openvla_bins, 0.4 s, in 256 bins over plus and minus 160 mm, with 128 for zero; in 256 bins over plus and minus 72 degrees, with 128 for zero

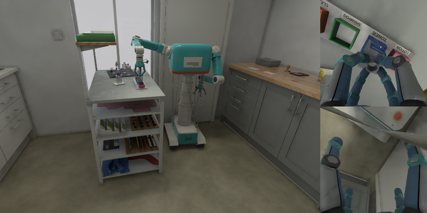R 505 -162 2230, -2 91 41, 8 -41 91, 126, tips 0 -73 123, 72 0 123, 0 72 123, -72 0 123. L -180 -284 1576, -2 90 43, 100 2 0, 21, tips 0 15 123, 18 0 123, 0 -19 123, -17 0 123. Base. Camera 1356, 2 -91 -42

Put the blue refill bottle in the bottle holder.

128 128 128 128 128 128 255 128 128 128 128 128 128 128 128 128 128 128 128 128 128 128 128 128 128 106 128 141 127 136 128 128 128 117 128 121 128 128 128 128 128
